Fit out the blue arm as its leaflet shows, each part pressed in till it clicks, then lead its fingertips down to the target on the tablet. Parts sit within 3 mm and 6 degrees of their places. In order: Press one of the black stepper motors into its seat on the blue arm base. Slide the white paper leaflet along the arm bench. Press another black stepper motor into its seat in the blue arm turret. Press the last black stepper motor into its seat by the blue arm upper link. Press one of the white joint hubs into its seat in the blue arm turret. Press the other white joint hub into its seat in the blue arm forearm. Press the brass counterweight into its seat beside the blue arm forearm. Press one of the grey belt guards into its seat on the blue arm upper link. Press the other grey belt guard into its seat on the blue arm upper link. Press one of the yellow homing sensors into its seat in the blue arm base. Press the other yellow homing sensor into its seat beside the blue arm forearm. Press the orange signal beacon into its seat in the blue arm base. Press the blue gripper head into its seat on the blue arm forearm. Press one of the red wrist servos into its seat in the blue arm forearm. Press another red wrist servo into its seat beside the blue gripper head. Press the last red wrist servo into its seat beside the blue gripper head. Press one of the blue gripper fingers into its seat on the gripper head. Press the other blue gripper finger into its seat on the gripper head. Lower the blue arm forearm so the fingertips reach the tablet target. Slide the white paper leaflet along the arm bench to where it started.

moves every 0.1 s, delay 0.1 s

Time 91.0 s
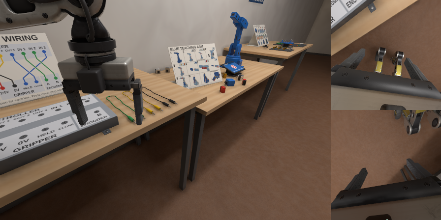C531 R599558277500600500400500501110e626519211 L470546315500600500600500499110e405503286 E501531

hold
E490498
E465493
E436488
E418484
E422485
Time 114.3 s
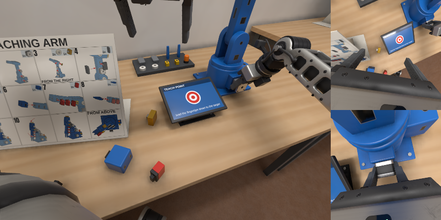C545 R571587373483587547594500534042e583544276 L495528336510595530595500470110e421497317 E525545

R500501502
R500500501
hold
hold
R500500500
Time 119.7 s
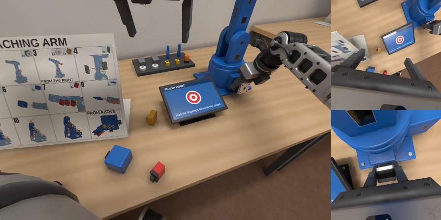C545 R572587372485590541594500534042e579541277 L495528335510595530595499470110e421497316 E525545

R503500489
R502500493
hold
hold
hold
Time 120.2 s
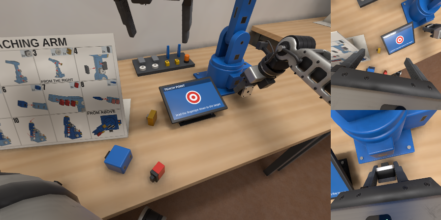C545 R573587368485590541594500534042e587545273 L495528335510595530595499470110e421497316 E525545

R500498501499500500500
R500498503498500500500
R499498504498500500500
R498499505
R498499505
R498499505
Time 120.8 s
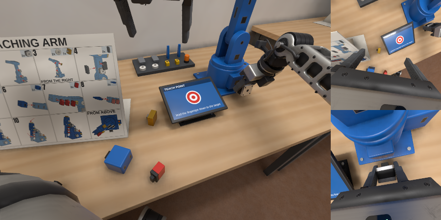C545 R573587369485591539594501534042e583542276 L495528335510595530595499470110e421497316 E525545

R498499505
R498499505
R498499505
hold
hold
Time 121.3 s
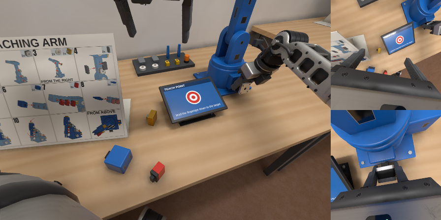C545 R572587372485591539594501534042e578540278 L495528335510595530595499470110e421497316 E525545

hold
hold
R499499505
R497499508
R497498508
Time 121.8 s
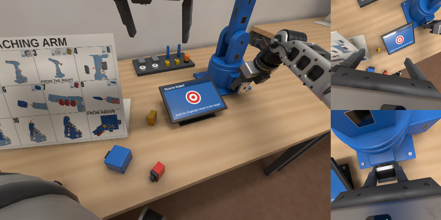C545 R571587373485591538594501534042e575539279 L495528335510595530595499470110e421497316 E525545

Re474486508
Re482491505
Re487494503
Re488495503
Re488495503
R497499508e489495503
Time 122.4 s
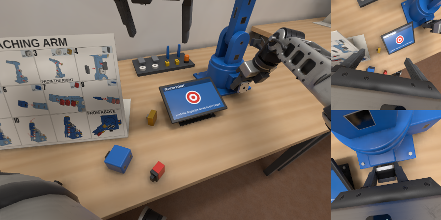C545 R572587373485592536594502534042e568535282 L495528336510595530595499470110e421497317 E525545

hold
hold
hold
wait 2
R499498505e523513495
R500499500e540522487
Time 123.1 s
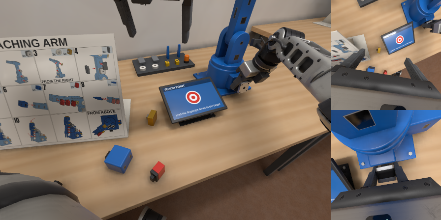C545 R572587373485592536594502534042e566534283 L495528336510595530595499470110e421497317 E525545

R500499499
hold
R500499499 L500500500
hold
hold
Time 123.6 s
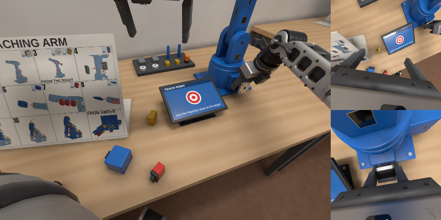C545 R572587372485591539594501534042e577540279 L495528335510595530595499470110e421497316 E525545

R500500500
R499500502
R497499506
R497498508
R496498508e458477512
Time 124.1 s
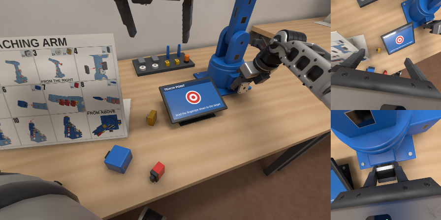C545 R571587373485591539594501534042e574538280 L495528336510595530595499470110e421497316 E525545

Re469483507
hold
hold
hold
R498497508e522513495 L499501501
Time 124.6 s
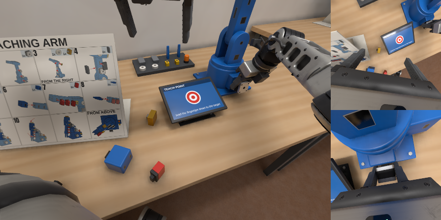C545 R571587373485592536594501534042e563532283 L495528336510595530595500470110e421497317 E525545

R500498503e543524488
R500499499504500500500
R499499498
hold
R500500499 L501500500
